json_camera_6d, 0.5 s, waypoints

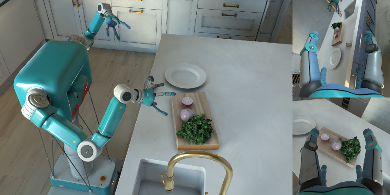R 81 8 1264, 83 12 54, 8 94 -33, 126, tips 0 -73 123, 72 0 123, 0 72 123, -72 0 123. L -173 -415 1694, 48 79 -38, -87 39 -29, 126, tips 0 73 123, 73 0 123, 0 -73 123, -73 0 123. Camera 1105, -1 -74 -67
{"right": {"position": [0.081, 0.008, 1.264], "rotation": [0.545, -0.319, -0.775, 0.083, 0.941, -0.329], "gripper": 0.126, "thumb": [0.000, -0.073, 0.123], "index": [0.072, 0.000, 0.123], "middle": [0.000, 0.072, 0.123], "ring": [-0.072, 0.000, 0.123]}, "left": {"position": [-0.173, -0.415, 1.694], "rotation": [0.085, -0.473, -0.877, -0.873, 0.389, -0.295], "gripper": 0.126, "thumb": [0.000, 0.073, 0.123], "index": [0.073, 0.000, 0.123], "middle": [0.000, -0.073, 0.123], "ring": [-0.073, 0.000, 0.123]}}

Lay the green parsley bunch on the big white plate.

{"right": {"position": [0.226, 0.062, 1.264], "rotation": [0.479, 0.038, -0.877, -0.363, 0.918, -0.159], "gripper": 0.126, "thumb": [0.000, -0.073, 0.123], "index": [0.072, 0.000, 0.123], "middle": [0.000, 0.072, 0.123], "ring": [-0.072, 0.000, 0.123]}, "left": {"position": [-0.174, -0.415, 1.694], "rotation": [0.084, -0.473, -0.877, -0.873, 0.389, -0.294], "gripper": 0.126, "thumb": [0.000, 0.073, 0.123], "index": [0.073, 0.000, 0.123], "middle": [0.000, -0.073, 0.123], "ring": [-0.073, 0.000, 0.123]}}
